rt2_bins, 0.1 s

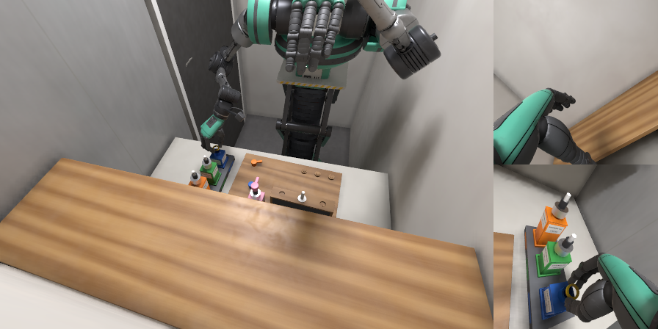R 391 -318 126, 2 1 -100, 76 -65 1, 20, tips 15 28 124, 24 63 126, 6 63 125, -10 41 58, -22 41 53. L 582 1 624, 50 0 -87, -87 0 -50, 96, tips 15 12 123, 21 -106 124, 4 -106 125, -13 -107 122, -28 -104 102. Base. Camera 980 46 855, -57 -23 -78, -28 96 -8

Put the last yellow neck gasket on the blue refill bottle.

0 128 127 128 128 128 128 241 128 128 128 128 128 128 128 128 128 128 128 128 128 128 128 128 128 128 128 128 128 0 128 128 128 128 128 128 128 128 128 128 128 128 128 128 128 128 128 128
